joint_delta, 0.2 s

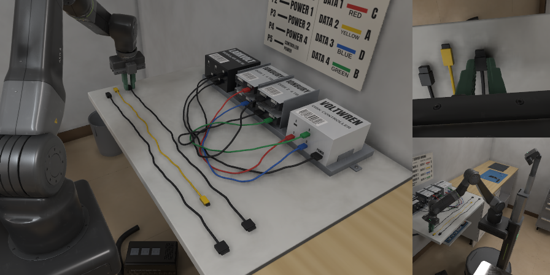R joints -58 51 71 7 50 -37, 425 494 17, -1 17 -99, 100 1 0, 15. Torso joints 490. Base. Camera 114 -567 575, 41 69 -59, 86 -51 1

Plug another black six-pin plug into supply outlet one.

R502484508498502514485
